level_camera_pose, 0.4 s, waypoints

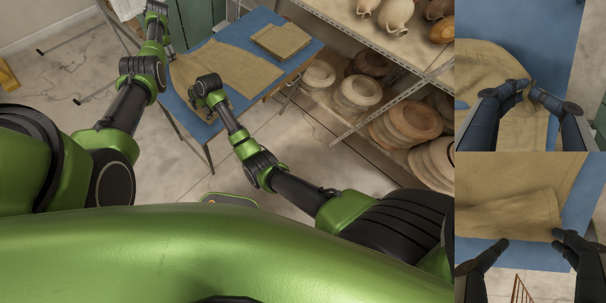R -122 704 471, 0 100 0, 81 0 -58, 68, tips 0 -43 145, 12 42 146, -12 42 146. L -293 646 756, 7 100 -7, -62 10 78, 0, tips 0 6 141, 12 -10 145, -12 -11 145. Base. Camera 1549, 0 94 35, 100 0 0
R470676368500600500581500442068t500500500i500500500m500500500 L427661439507600493438510578000t500500500i500500500m500500500 B500500500

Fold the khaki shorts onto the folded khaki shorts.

R470682368500600500581500442068 Lt500486493i500516493m500516493
